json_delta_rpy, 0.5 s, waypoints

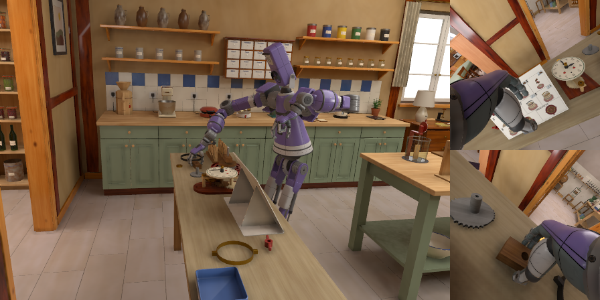R 510 -299 26, 0 0 -100, 99 -12 0, 60, tips 15 9 124, 24 84 126, 6 84 126, -10 40 66. L 371 400 372, 0 0 -100, -96 26 0, 56, tips 15 -11 125, 24 -83 126, 6 -82 125, -10 -40 66. Base. Camera 1521 1740 779, -50 -82 -27, -86 51 5

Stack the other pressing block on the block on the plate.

{"right": {"position": {"x": 0.2, "y": 0.4, "z": 0.1}, "rotation": {"roll": 0.0, "pitch": -0.1, "yaw": 0.0}, "grip": 0.51, "thumb": {"thumb_x": 0.0, "thumb_y": 6.0, "thumb_z": 0.0}, "index": {"index_x": 0.0, "index_y": -6.2, "index_z": 0.0}, "middle": {"middle_x": 0.0, "middle_y": -7.1, "middle_z": 0.0}, "ring": {"ring_x": 0.0, "ring_y": 0.0, "ring_z": 0.1}}, "left": {"position": {"x": 0.0, "y": 0.0, "z": -0.4}, "grip": 0.59, "thumb": {"thumb_x": 0.0, "thumb_y": -0.3, "thumb_z": 0.0}, "index": {"index_x": 0.0, "index_y": -0.2, "index_z": 0.0}, "middle": {"middle_x": -0.1, "middle_y": 0.3, "middle_z": 0.0}, "ring": {"ring_x": 0.0, "ring_y": 0.3, "ring_z": -0.5}}, "base": {"forward": 0.0, "left": 0.2, "turn_left": 0.0}}
